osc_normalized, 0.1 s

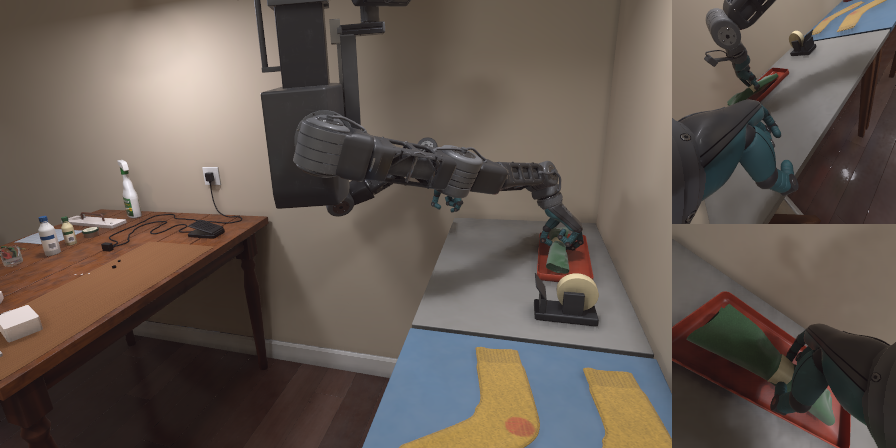R 664 64 30, -20 7 -98, 90 -39 -21, 18, tips 17 22 108, 18 67 108, 6 45 62, -10 43 55. L 395 298 87, -10 -8 -99, -65 76 0, 25, tips 16 -19 107, 16 -75 107, 7 -44 74, -10 -40 67. Base. Camera 96 -1162 561, -4 95 -32, 100 2 -8

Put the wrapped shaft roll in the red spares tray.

[0.005, -0.019, -0.007, -0.011, -0.007, 0.015, 0.94, 0.000, 0.000, 0.000, 0.000, 0.000, 0.000, 0.000, 0.000, 0.000, 0.000, 0.000, 0.000, 0.000, 0.000, 0.000, 0.000, 0.000, 0.000, 0.46, 0.000, 0.000, 0.000, 0.000, 0.000, 0.000, 0.000, 0.000, 0.000, 0.000, 0.000, 0.000, 0.000, 0.000, 0.000]
